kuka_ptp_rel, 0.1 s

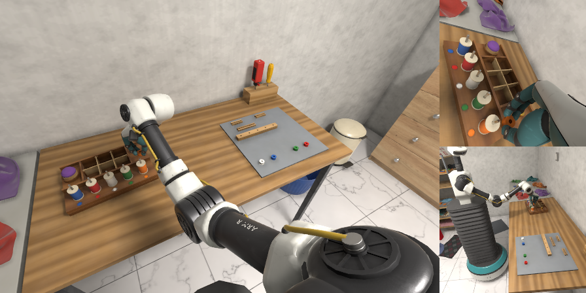R joints 47 -3 72 17 -85 -30, 649 -144 922, 1 0 -100, 82 57 1, 12, tips 15 31 124, 24 57 126, 6 60 125, -10 43 56, -22 41 51. Torso joints 348. Base. Head -37 43. Camera 77 -53 1453, 56 -44 -70, -60 -80 2

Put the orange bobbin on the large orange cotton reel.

PTP_REL {A1 -0.54, A2 -0.30, A3 0.77, A4 -0.31, A5 -0.20, A6 0.11}
GRIP(0.0)
